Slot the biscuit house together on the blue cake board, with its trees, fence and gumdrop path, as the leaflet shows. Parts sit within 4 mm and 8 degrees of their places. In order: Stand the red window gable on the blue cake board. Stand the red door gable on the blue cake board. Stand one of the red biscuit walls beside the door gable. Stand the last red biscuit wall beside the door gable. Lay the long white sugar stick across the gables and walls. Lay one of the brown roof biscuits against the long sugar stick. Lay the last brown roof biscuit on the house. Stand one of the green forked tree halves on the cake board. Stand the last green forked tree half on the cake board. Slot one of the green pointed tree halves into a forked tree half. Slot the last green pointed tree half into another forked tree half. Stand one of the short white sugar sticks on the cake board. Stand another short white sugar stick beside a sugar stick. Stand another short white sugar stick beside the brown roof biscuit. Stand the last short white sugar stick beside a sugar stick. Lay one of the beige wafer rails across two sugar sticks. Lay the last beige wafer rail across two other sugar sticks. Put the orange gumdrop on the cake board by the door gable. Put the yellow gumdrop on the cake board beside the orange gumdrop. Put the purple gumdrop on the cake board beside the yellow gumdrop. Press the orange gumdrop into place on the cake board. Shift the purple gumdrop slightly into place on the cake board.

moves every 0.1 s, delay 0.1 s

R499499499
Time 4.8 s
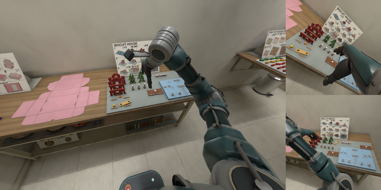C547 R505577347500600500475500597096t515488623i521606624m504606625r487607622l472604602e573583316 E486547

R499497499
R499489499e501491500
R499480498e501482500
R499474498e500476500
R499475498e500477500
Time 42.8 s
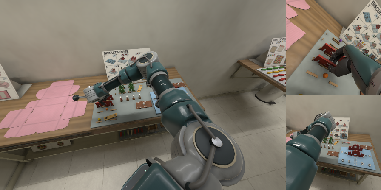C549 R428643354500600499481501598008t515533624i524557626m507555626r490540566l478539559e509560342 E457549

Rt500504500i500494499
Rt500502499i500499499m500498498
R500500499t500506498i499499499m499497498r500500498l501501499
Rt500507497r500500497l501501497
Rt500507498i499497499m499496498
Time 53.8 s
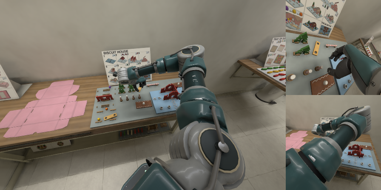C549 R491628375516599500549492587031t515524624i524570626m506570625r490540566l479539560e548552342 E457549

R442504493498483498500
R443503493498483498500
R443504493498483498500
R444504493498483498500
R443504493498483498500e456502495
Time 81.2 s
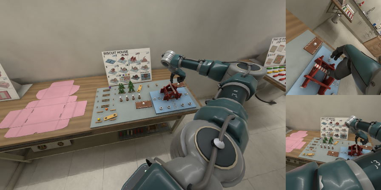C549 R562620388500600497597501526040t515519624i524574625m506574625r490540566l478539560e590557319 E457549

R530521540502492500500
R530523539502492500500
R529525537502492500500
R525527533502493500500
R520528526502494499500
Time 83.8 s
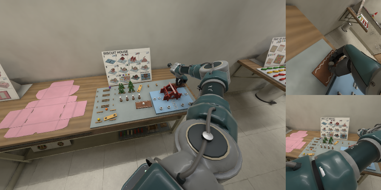C549 R582651415499600500590500543012t516532625i524560625m506559626r490540566l478539560e575563330 E457549

Rt500503499i499500500m500499499
R500495498t501509497i499499499m500497498r500500498l500500498
R500488498t501508498i499500499r500500497
R500478498t500505499m500497499l501500497
R499468497500499501500i500498499r500500497
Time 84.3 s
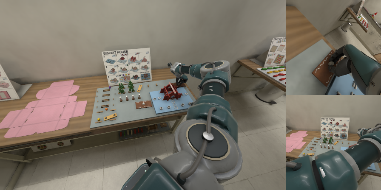C549 R582649415500600500590500543011t516534624i523560625m506559625r490540564l478539558e577562329 E457549

R499462494501495502500r500501498l501501498
R498461489503490504500r500501498l500501498
R498467486504485506500t500505499
R498475485505483508500t500506499m500496499r500501498
R498483486505482508500t500507498l500500499
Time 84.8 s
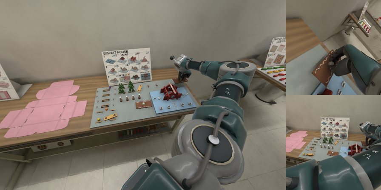C549 R581632412493600504582504557011t515533624i524560625m506559625r490541561l479540555e591557317 E457549

R497487486506481508500m500496498r500501498l500500498
R497491485506481508500i499497500e521502470
R497493485505482508500e518504471
R497495485505482508500
R497496486505482508500
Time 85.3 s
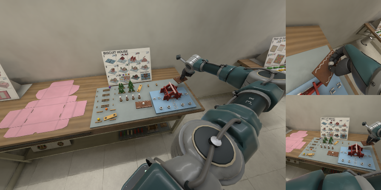C549 R579626406477597508559507580011t516533624i523560626m506559625r490542559l478540553e602558302 E457549

R498498486506482508500
R498499486506482508500
R498500486506482508500
R497500486505482508500
R497500487505482508500e504518487
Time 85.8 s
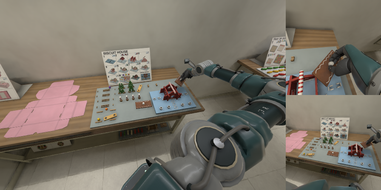C549 R577626399461592507531505595011t515533624i523559626m506559625r490542559l478540553e607559292 E457549

R496500487505482508500e503525486
R496501486505482508500e501530488
R496502485505481507500
R495500487506481508500
R494501487506481508500
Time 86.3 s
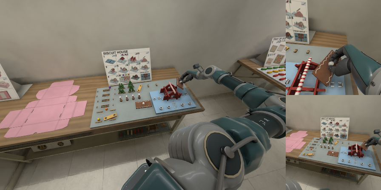C549 R575626393448585501499499600011t515533624i523559626m506559625r490542559l478540553e608573286 E457549

R494502487505482508500
R495502487505482507500
R495502488504484506500
R495501490504486506500
R494502492503489505500
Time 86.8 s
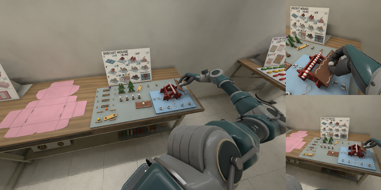C549 R573626387439578491471488595011t515533624i523559626m506559625r490542559l478540553e604583288 E457549

R494503494502492503500
R495504495501495501500
hold
hold
R499499499
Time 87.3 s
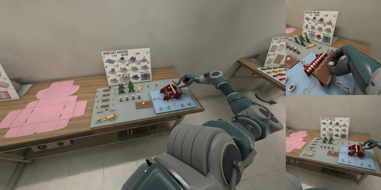C549 R571628384437576487462484591011t515533624i523559626m506559625r490542559l478540553e603585289 E457549

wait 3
R499500498500501502500
R497501498500501505500
R496502497500501506500
R496502498
R496503498
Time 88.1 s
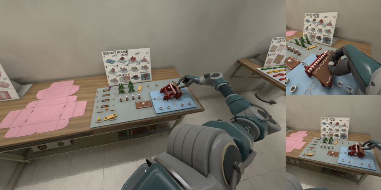C549 R570628384432572487464482592011t515533624i523559626m506559625r490542559l478540553e602587288 E457549

R496503499
R496503499
R496503498
R496503498
R497504498
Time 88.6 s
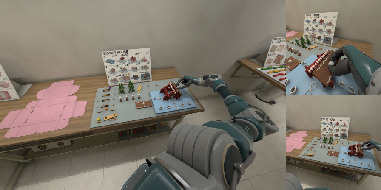C549 R569630384432572487464482592011t515533624i523559626m506559625r490542559l478540553e602588288 E457549

R498503498
hold
R498500499
hold
hold
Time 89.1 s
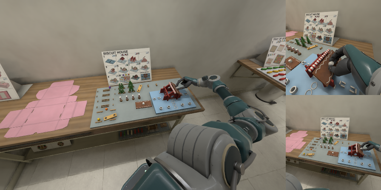C549 R568631384432572487464482592010t515534624i523559626m506558625r490542559l478540553e602589288 E457549

hold
R499499499t500504499i500498499m500497499
R500499499t500501500i500499500m500499500
Rt500499500i500501500m500501500
Rt500499500i500502500m500501500
Rt500498500i500502500m500502500
Rt500498500i500503500m500503500
Rt500495500i500506500m500507500r500500501l500500501
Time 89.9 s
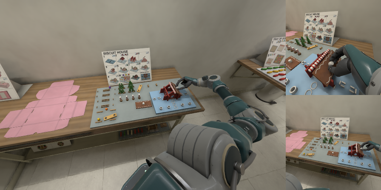C549 R568631384432572487464482592015t515531625i524561626m507560626r490542559l478540553e602589288 E457549

Rt500494500i500507500m500508500r500500503
Rr500500504l500500502
hold
R500498499l500500502
R503494500t500494500i500506500m500506500r500500502
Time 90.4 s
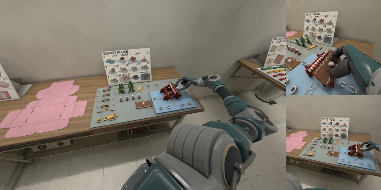C549 R568631384432572487464482592029t515525624i524569626m507569626r490542562l478540555e602589288 E457549

R508488500l500500502
R512483501
R513480501r500499501l500500502
R504479499502496497500
R491481495504492495500r500499501
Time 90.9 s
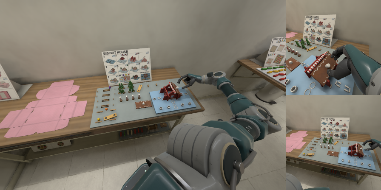C549 R573624385432572487464482592040t515520624i524575626m507575626r490541564l478540558e603586289 E457549

R475485491506488493500r500499501
R465491488506487492500l501499501
R459494487507486491500r500500501
R457495486508485490500l501499501
R456495486508485490500
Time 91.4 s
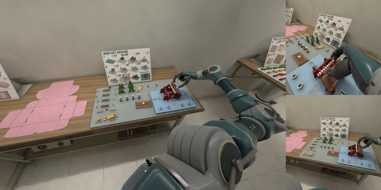C549 R558619379448583482440479578040t515519624i524575626m507575626r490540566l479539559e605582288 E457549

R457496485508485491500
R457496486507485491500
R457496485507485491500
R456496485507485491500
R456496485508485491500
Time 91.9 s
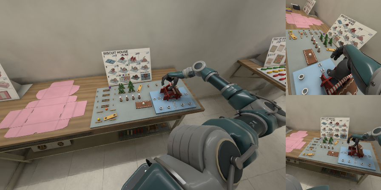C549 R539618372465592482421481559040t515519624i524575626m507575626r490540566l479539559e605578291 E457549

R456496485508485491500
R457496485508485491500e493488520
R457499485508485491500e491488522
R457503484508485490500e489485525
R457512484508485490500e486478529
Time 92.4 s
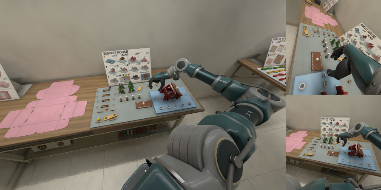C549 R517618364486599490405490531040t515519624i524575626m507575626r490540566l479539559e601570303 E457549

R459521485507485491500e483473532
R465532487506488493500e480474532
R472540490505491494500e479480529
R483542493504494496500
R491538495503496498500
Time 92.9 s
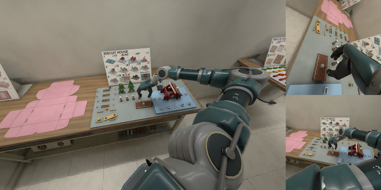C549 R502635359500600498401500511040t515519624i524575626m507575626r490540566l479539559e591559318 E457549

R497530497
R499522498
R499512499
hold
R500499498
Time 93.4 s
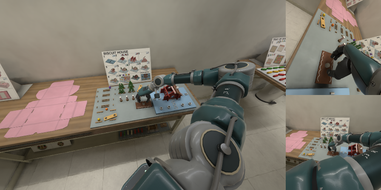C549 R501645358500600499401501510040t515519624i524575626m507575626r490540566l479539559e587558322 E457549

hold
hold
hold
R500505499t500503500i500496500m500497500
R500510499t500505500i500494500m500494500
R500514498t500505500i500494500
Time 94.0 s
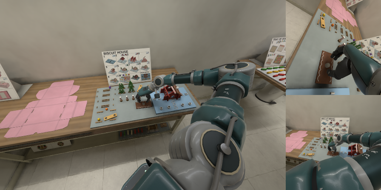C549 R501645358500600499401500510039t515520624i524574626m507574626r490540566l479539559e587558322 E457549

R500513498t500505500i500494500m500494500
R500511498t500504500i500494500m500494500
R500507499t500504500i500494500m500494500
Rt500505500i500494500m500494500
R500501498501499500500t500505500i500494500m500494500
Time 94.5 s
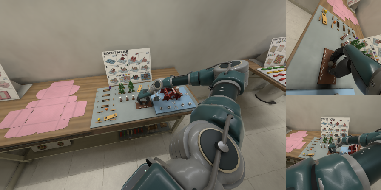C549 R501651358500600499401500510023t515527625i524564626m507564626r490540566l479539559e584558324 E457549

Rt500505500i500493500m500494500
Rt500505500i500493500m500494500
Rt500501499i500492499m500494499
Ri500494499m500494499
R501501497t500506498i499495498m500499499
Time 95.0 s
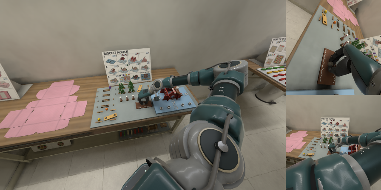C549 R501651359500600499400500510012t516530625i524558627m507555626r490540566l479539559e584558324 E457549

R501501497t500512497i499496498m499499498r500500498l500500498
Rt500512498m499499499r500500497
R500497498l500500497
R500490498m500499500r500500497
R500479498500501500500t501508498i498494498m500498499r500500497l501501498
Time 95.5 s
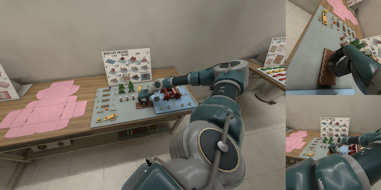C549 R501651358500600499400500509009t514532625i525557626m506554625r490540563l479539557e585558323 E457549

R502469498501503499500i498493498l501501498
R505466500502506498500r500500497l500501498
R509470502504511496500
R512477504506515495500
R513482505508517495500t502508498r499501499l500501499
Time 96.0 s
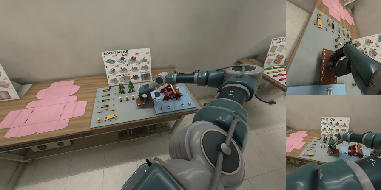C549 R503638359503600502402502518009t514531625i525557626m506554624r491540560l479540554e592559317 E457549

R514486505508518495500
R514489505507518495500
R514491505507518494500
R513492506508518494500
R513492506508518494500
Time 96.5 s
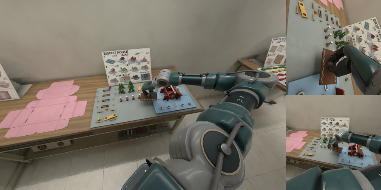C549 R511631363516598514414507550009t514531625i525557626m506553624r490541559l478541553e597561311 E457549

R513493506508518495500
R514494506508518495500
R514495506508517494500
R514495506507517494500t503508498r500501499
R513496506507518494500
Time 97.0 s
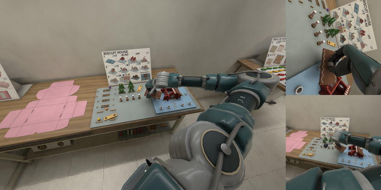C549 R518628367528594520431505572009t515531625i525557626m506553624r490541559l478541553e597560311 E457549

R513496506508518494500
R513496506508518494500
R513495506508517494500
R514495507508517494500
R515496507508518494500
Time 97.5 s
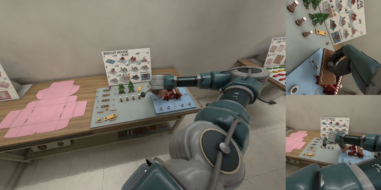C549 R526626372544587521459499591009t515531625i525557626m506553624r490542558l478541553e591559317 E457549

R515498507508518495500
R515498507507517495500
R516499507507517494500
R516500506507516494500
R514502506506513495500
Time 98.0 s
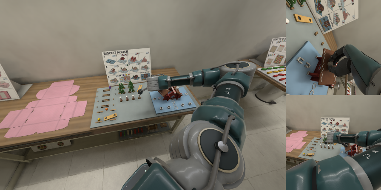C549 R534625376556581516485490598009t515531625i525557626m506553624r490542558l478541553e586558323 E457549

R513504504504510497500
R513506503503507498500
R510505501
R505503500501501499500
hold
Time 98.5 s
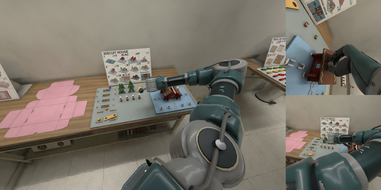C549 R541627378563577512500484599009t515531625i525557626m506553624r490542558l478541553e583558325 E457549

hold
Ri498492498m500499500
hold
R502499498503502500500
R504499498506504501500
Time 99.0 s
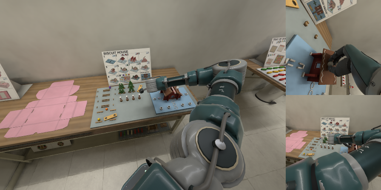C549 R541628378563577513501483599009t515531625i525557627m506553625r490542558l478541553e583558325 E457549

R504501498
R504503499
R504504499
R504504499
R503504499
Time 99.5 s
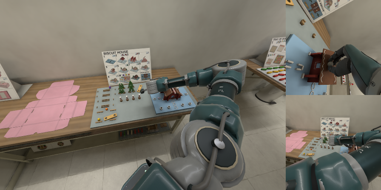C549 R543629378563576514504478598009t515531625i525557627m506553625r490542558l478541553e583558325 E457549

R503504499
R503504499
R503503499
R502502499
hold
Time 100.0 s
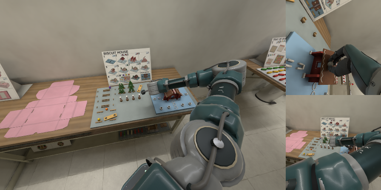C549 R545631379563576514504478598009t515531625i525557627m506553625r490542558l478541553e583559325 E457549

hold
R499499499t501504499i499496499
Rt500501500i500500501m500500501
R499498499t500499500i500501500m500501500
Rt500498500i500502500m500502500
Ri500505500m500503499
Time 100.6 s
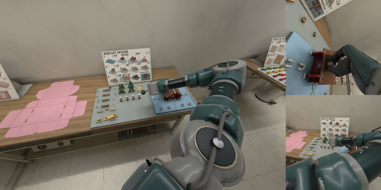C549 R545631379563576514504478598011t515530625i525558627m506554625r490542558l478541553e583559325 E457549

Rt500497500i500504500m500504500
Rt500493500i499510499m500511501r500500502l500499502
Ri499509498m500512500r500500504l500498503
Rt500497499i499506498m500510500r500499504l500499502
Rt500501499r500500503l500500502
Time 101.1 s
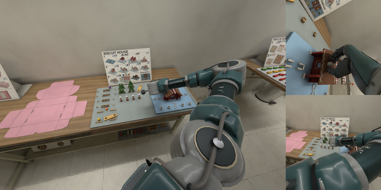C549 R545631379563576514504478598027t515524625i524567626m506564625r490542560l478540555e583559325 E457549

Rr500500502l501500502
R498497498r500500502
R494492497r500500502l500500502
R488486496l500500502
R485481496r500500501
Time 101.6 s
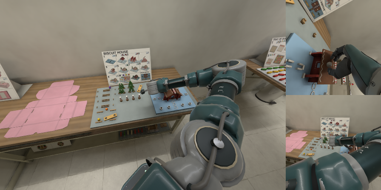C549 R543629378563577514504478598030t515524624i524569625m506569625r490541564l478540558e583559325 E457549

R480478496r500499501
R472477496500499502500l501499501
R462479498499498504500r500499501
R453485501498497507500
R447493504497495510500
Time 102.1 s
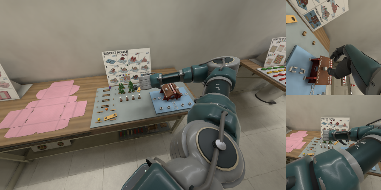C549 R527619378558580515503480598030t515524624i524569625m506569625r490540566l479539560e575557331 E457549

R445501506497494512500
R446506507497494513500e472496515
R447509508497494514500e473498512
R447510509496493514500e474498511
R447512509496493514500e475503511
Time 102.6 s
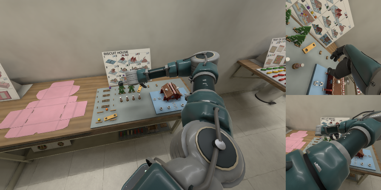C549 R499623381538591514496486599030t515524624i524569625m506569625r490540566l479539560e561556338 E457549

R447511509497493514500e474502509
R447512508497493514500
R448511508497493515500
R449512509497493514500
R452511509497494513500
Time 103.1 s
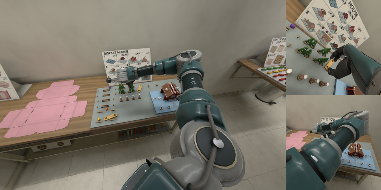C549 R474629385516598511488491599030t515524624i524569625m506569625r490540566l479539560e550557342 E457549

R457511507498494512500
R466511506498495510500e481505503
R477512504499497507500e485505502
R486509502500498504500e490505501
R494505499500499502500e496505500
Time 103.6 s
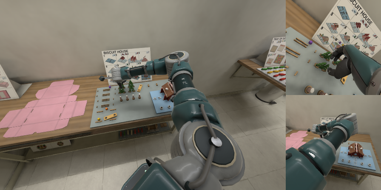C549 R456635389500600507482493598030t515524624i524569625m506569625r490540566l479539560e538560344 E457549

R498501499
hold
hold
R500505499i500499500m500499500
R500510498t500504500i500496500m500496500
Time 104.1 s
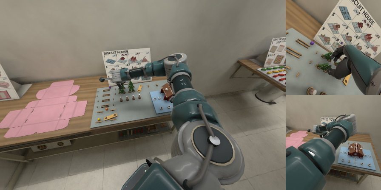C549 R455636389499600507481493598030t515524624i524569625m506569625r490540566l479539560e538562344 E457549

R500515498
R500514499i500496500m501496500
R501511499t500503500i500496500m501495500
R501506499t500503500i500496500
R500503498i500496500m500495500
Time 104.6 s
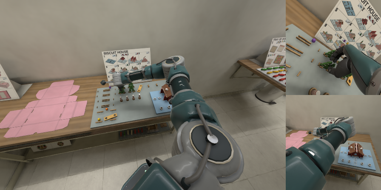C549 R455643389499600507481493598018t515529624i524563625m507562625r490540566l479539560e537565344 E457549

Rt500503500i500496500m500495500
Rt500503500i500496500m500495500
Rt500503500i500496500m500495500
Rt500503500i500495500m500495500
Rt500503500i500495500m500495500
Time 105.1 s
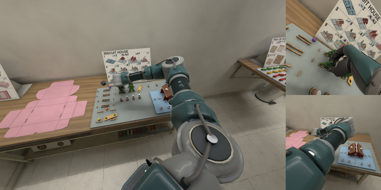C549 R455643389499600507481493598007t515534624i524557625m507555625r490540566l479539560e537565344 E457549

Rt500503500i500495500m500496500
Rt499500500i500498500m499499499
R500499499500500501500t500504499i499499499m499498498r500500499l500500499
Rt500506498i499499499m499497498r500500497l500500497
Rt501508498i499498499m500496499l501500497
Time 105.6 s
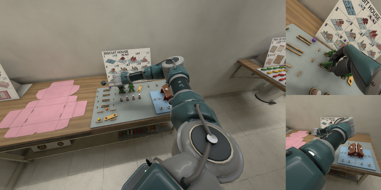C549 R455643389498600507481493598004t515535624i523553625m506553625r490540565l479539559e537565344 E457549

Rt501506498r500500497
Rr500500497l501501497
hold
R500498498r500500497
R500492498r500501498l500501498
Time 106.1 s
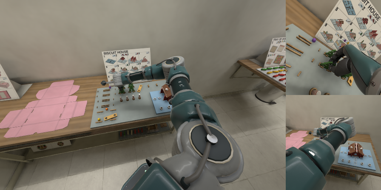C549 R455643389498600507481493598003t515535624i523553625m507552626r490540561l479540555e537565344 E457549

R501483498
R501472499
R504463499r499501499e510484500
R512456498e517480499
R523454497500500499500
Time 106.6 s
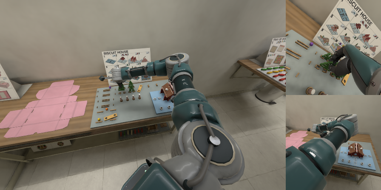C549 R457629389498600507481492598003t516535624i523553625m506552626r490541559l479541553e542559343 E457549

R537461496500500498500
R548469495
R556481495500500498500
R558487495500500498500
R558492495500500497500
